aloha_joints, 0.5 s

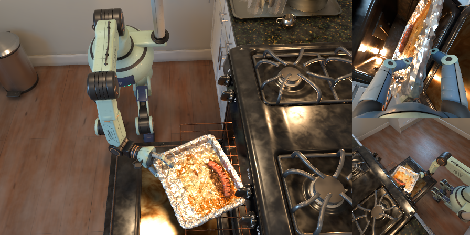R joints -2 69 97 118 89 0, 508 244 250, 43 90 -1, -1 -1 -100, 29, tips 0 0 142, 29 17 146, -29 17 146. Torso joints 21. Camera 1168 268 1467, -60 0 -80, 3 100 -2
[-0.039, 1.197, 1.702, 2.058, 1.555, -0.004, 0.21, 0.000, 0.000, 0.142, 0.029, 0.017, 0.146, -0.029, 0.017, 0.146, 0.021]

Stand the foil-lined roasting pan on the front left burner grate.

[-0.038, 1.207, 1.692, 2.057, 1.590, -0.001, 0.27, 0.000, 0.016, 0.133, 0.029, 0.012, 0.147, -0.029, 0.017, 0.146, 0.021]
